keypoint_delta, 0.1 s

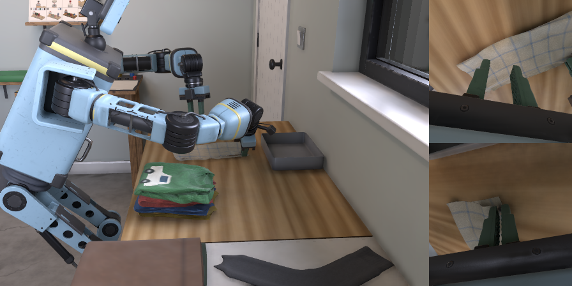R 107 582 1419, -3 88 47, 11 47 -87, 5. L -69 486 1533, 9 98 -17, 88 -15 -46, 31. Base. Camera 602, 0 36 93, 100 0 0

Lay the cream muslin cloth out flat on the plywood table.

R501502499501503495500498504 B500500500
